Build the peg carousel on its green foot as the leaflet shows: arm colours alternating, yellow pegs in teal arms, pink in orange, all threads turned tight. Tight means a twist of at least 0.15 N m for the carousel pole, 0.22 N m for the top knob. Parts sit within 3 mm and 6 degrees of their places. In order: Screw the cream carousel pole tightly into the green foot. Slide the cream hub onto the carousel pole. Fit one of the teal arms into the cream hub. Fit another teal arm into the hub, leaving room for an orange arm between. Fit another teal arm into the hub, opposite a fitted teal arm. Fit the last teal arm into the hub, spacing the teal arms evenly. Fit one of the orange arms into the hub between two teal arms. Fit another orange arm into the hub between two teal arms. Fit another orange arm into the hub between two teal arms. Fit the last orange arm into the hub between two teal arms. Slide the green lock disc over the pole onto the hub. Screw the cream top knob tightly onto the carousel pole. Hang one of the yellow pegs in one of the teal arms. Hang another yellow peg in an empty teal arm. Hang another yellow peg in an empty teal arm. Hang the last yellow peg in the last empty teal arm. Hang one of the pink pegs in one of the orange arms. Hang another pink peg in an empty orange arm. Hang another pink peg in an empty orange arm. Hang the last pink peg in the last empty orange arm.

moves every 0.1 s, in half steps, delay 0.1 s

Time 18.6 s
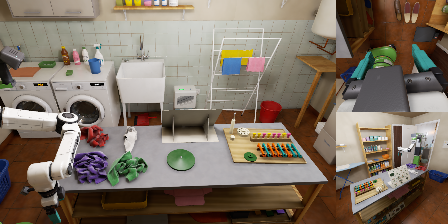C534 R390715376500600500528500404094e379663458

hold
E507501
E526505
E553511
E583518
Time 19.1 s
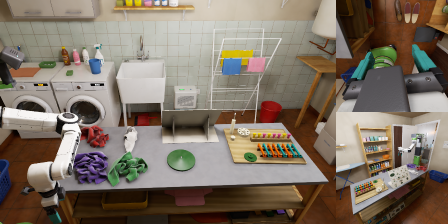C534 R390715376500600500528500404094e379663458

E610524
E633528
E650531
E659533
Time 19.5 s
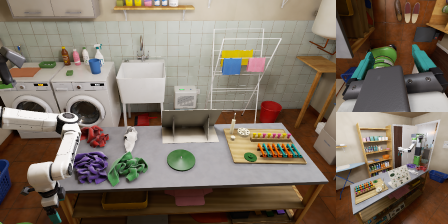C534 R390715376500600500528500404094e379663458

E661534
E655533
E641530
E620525
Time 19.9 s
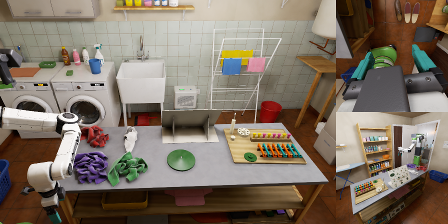C534 R390715376500600500528500404094e379663458

E594520
E563513
hold
hold
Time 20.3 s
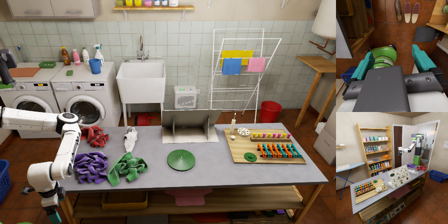C534 R390715376500600500528500404094e379663458

hold
hold
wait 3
E501506
E506522
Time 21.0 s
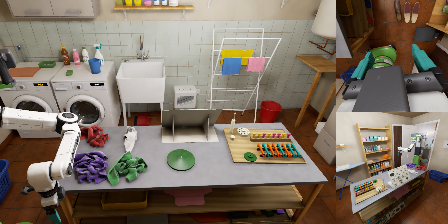C534 R390715376500600500528500404094e379663458

E511540
E512544
E509532
hold
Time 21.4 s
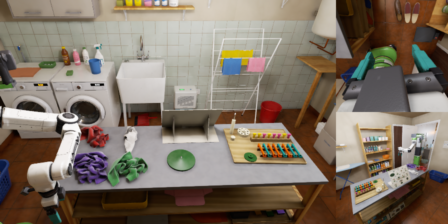C534 R390715376500600500528500404094e379663458

hold
hold
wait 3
E498500
E488499
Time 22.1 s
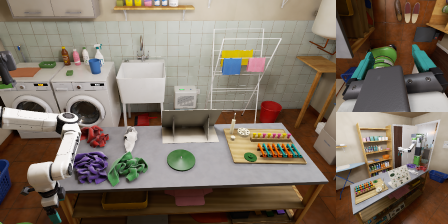C534 R390715376500600500528500404094e379663458

E470497
E447495
E423493
E400490
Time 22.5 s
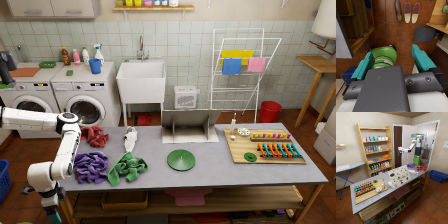C534 R390715376500600500528500404094e379663458

E378488
E360487
E345486
E334485
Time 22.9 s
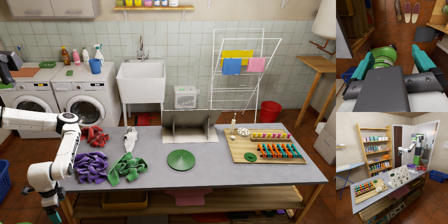C534 R390715376500600500528500404094e379663458

E326484
E323483
E325484
E330484
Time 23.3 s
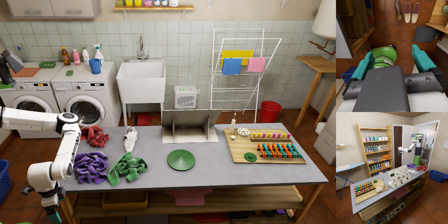C534 R390715376500600500528500404094e379663458

E340485
E353486
E370488
E391490
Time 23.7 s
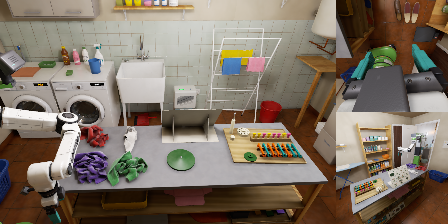C534 R390715376500600500528500404094e379663458

E413492
E438494
E464497
hold
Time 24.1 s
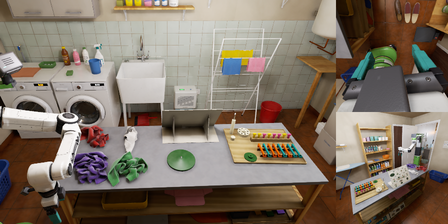C534 R390715376500600500528500404094e379663458

hold
hold
hold
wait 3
B494500500
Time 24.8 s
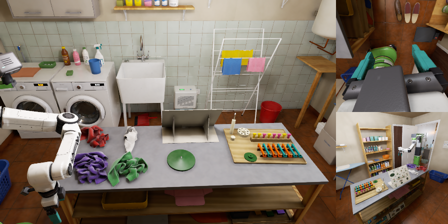C534 R390715376500600500528500404094e379663458

B482499500
B469497500
B458497501
B450496501
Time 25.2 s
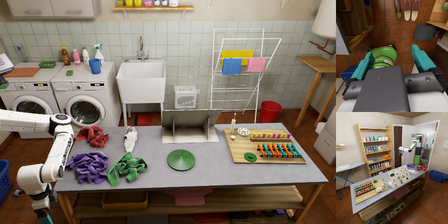C534 R380715373500600500528500404094e371663455

R498498501 B445496501
B441496501
B441495500
B446496501
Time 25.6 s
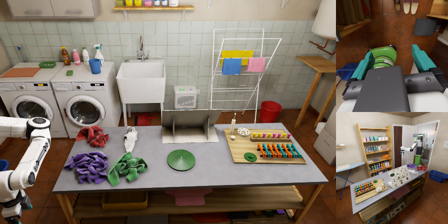C534 R357715364500600500529500404094e348663447

B453497501
B462497500
B474498500
B487499500
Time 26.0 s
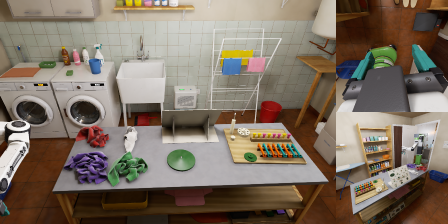C534 R339715358500600500529500404094e329663440

B497500505
B502502514
B504503524
B505504535
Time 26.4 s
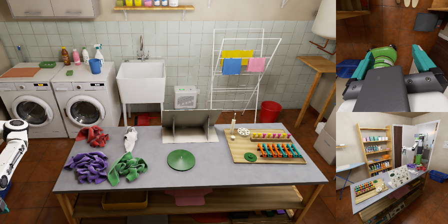C534 R339715363500600500532500405094e325663442

B506506545
B508507554
B509508562
B509509568
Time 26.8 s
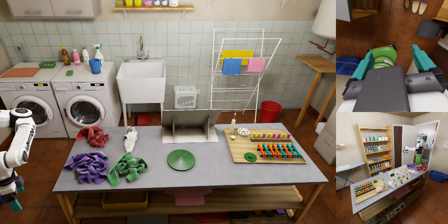C534 R341715393500600500546500411094e316663466

B509509573
B510509576
B510510576
B509510575
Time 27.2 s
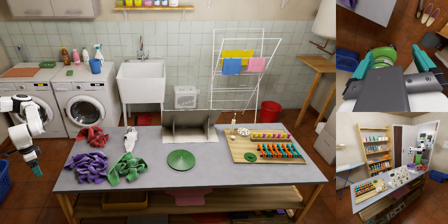C534 R336715437500600500565500424094e296663503

B509509573
B509509568
B508508561
B507507554
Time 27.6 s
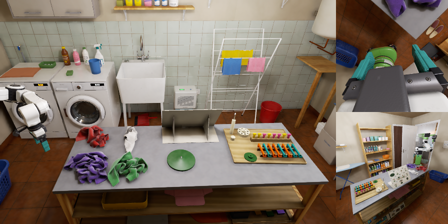C534 R322715478500600500580500440094e268663533

B506506546
B504504536
B503503525
B502502513
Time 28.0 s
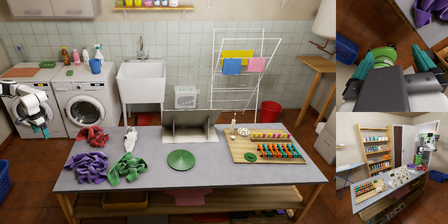C534 R310715499500600500587500450094e246663550

B501500504
B503498503
B506497506
B510496509
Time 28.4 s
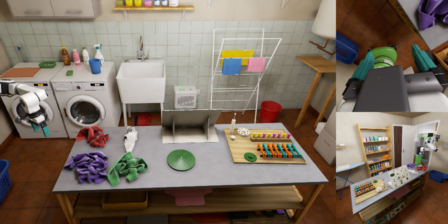C534 R308715503500600500588500452094e243663553

B513494512
B515492515
B519491518
B522490522
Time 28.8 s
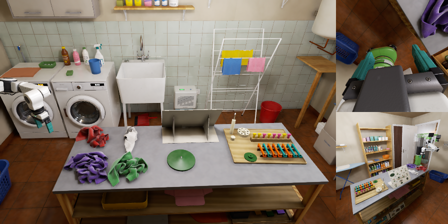C534 R309715513500600500590500456094e242663559

B525488525
B527487527
B530487530
B532486532
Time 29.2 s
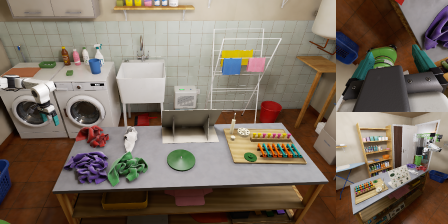C534 R310715532500600500593500464094e239663571

B534485533
B536484535
B537483537
B538483538
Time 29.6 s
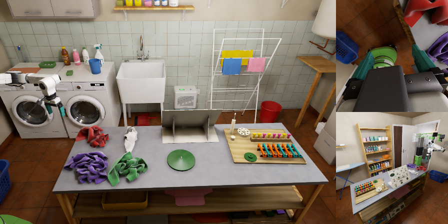C534 R308715557500600500596500474094e234663588

B538483538
B539483539
B540483539
B539482539
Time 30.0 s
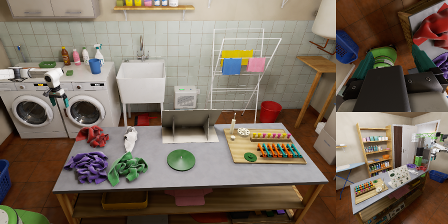C534 R303715584500600500599500486094e225663606

B538482539
B538483538
B538484537
B536484536
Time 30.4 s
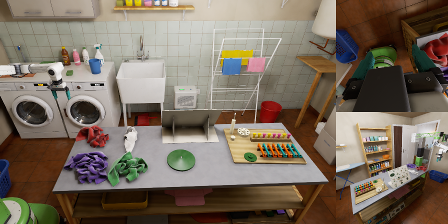C534 R296715607500600500600500496094e215663622

B534485534
B533485532
B531486530
B528487528
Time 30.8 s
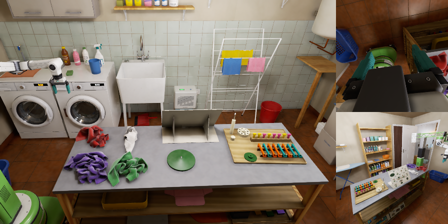C534 R285715632500600500600500508094e204663637

B525488526
B523490523
B520491520
B517492517
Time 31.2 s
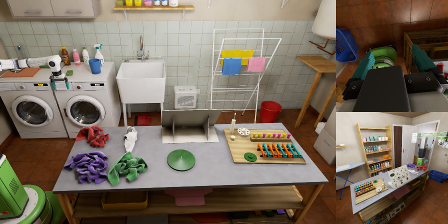C534 R276715648500600500599500516094e195663646

B514493514
B511495511
B507497507
B504498504
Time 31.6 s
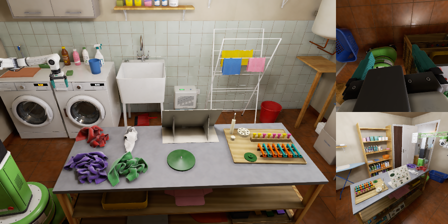C534 R271715656500600500598500520094e189663651

hold
hold
hold
hold
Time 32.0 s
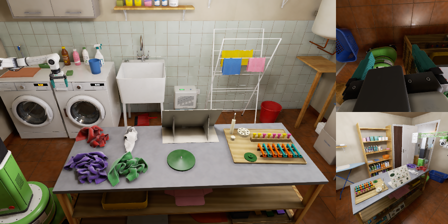C534 R271715656500600500598500520094e188663652

hold
B501500499
B504500498
B507500497
B510500496
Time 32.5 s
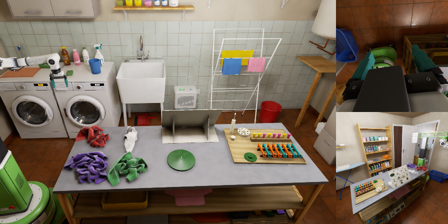C534 R271715657500600500598500520094e189663653

B512500495
B515500494
B518500492
B521500491
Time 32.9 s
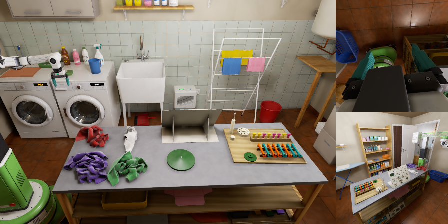C534 R273715662500600500598500518094e190663659

B524500490
B526500489
B528499488
B530499487
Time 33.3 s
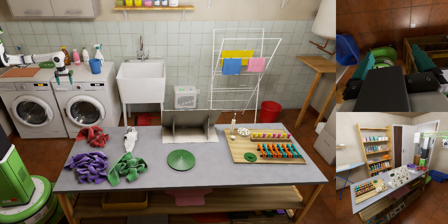C534 R276715671500600500599500515094e194663671

B532500486
B533500485
B535500485
B537499485
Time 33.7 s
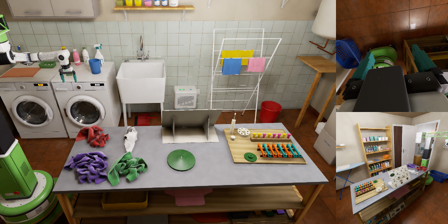C534 R281715681500600500599500511094e199663686

B537499484
B538500483
B539500483
B540499483
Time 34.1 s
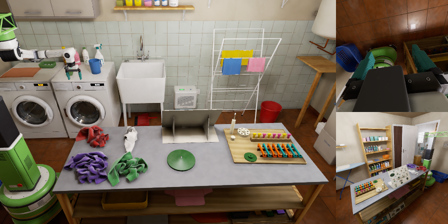C534 R288715696500600500600500506094e206663704

B540499483
B539500483
B539500483
B539499483
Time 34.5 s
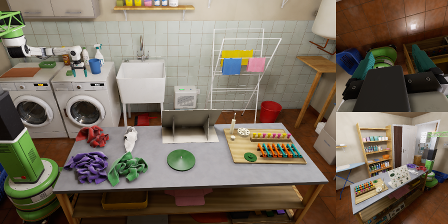C534 R296715711500600500600500500094e214663722

B539499483
B538499484
B536500485
B535500485
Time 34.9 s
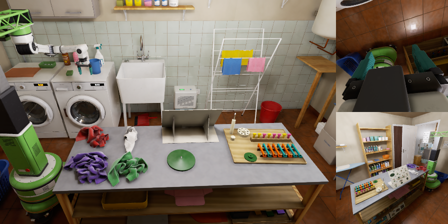C534 R304715724500600500600500495094e224663740

B533499485
B531499486
B530500487
B528500488
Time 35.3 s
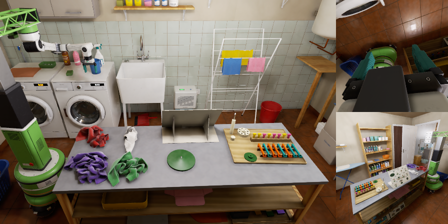C534 R313715735500600500600500491094e232663755

B526500489
B523500490
B520500491
B518500493
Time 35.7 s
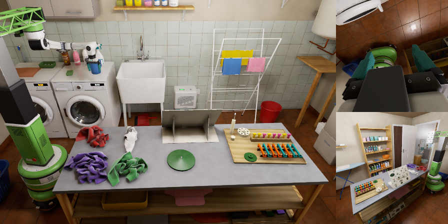C534 R319715744500600500599500487094e239663766

B515500494
B512500494
B510500496
B507500497
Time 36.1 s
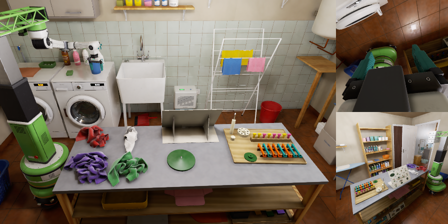C534 R322715748500600500599500485094e244663773

hold
B501500499
B502499498
B504499497
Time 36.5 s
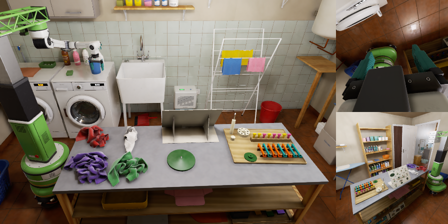C534 R324715750500600500599500485094e245663775

B506498495
B508497492
B510497490
B512497488
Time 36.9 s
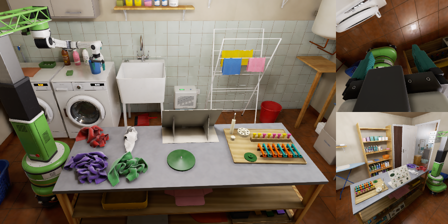C534 R328715751500600500599500483094e249663777

B514496486
B516495484
B518494482
B520494480
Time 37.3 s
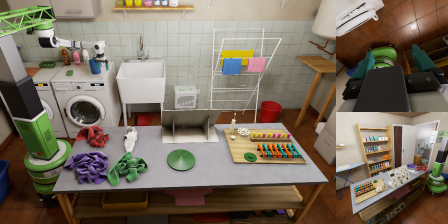C534 R337715752500600500598500479094e260663782

B522494478
B523493476
B525492475
B527491473
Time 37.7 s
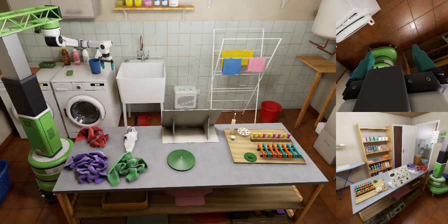C534 R351715754500600500596500472094e276663788

B528491471
B530491470
B531490469
B532490467
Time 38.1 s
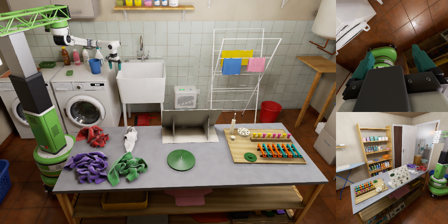C534 R369715754500600500593500464094e298663795

B534490466
B535489465
B536488464
B537488463
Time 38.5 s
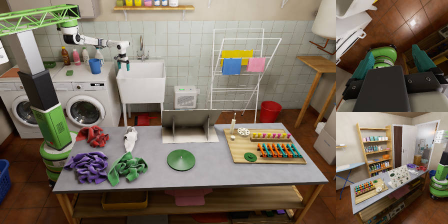C534 R392715753500600500589500454094e325663801

B537488463
B538488462
B539488461
B539487460
